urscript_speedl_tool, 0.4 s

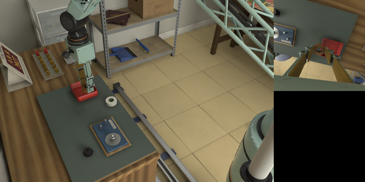R -243 795 942, 2 100 -2, -60 2 80, 54. Camera 921, 0 67 75, 100 0 0

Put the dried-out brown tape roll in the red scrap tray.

speedl(in_tool([-0.022, 0.159, 0.040, 0.00, 0.01, 0.23]), a=5)
rq_move(190)
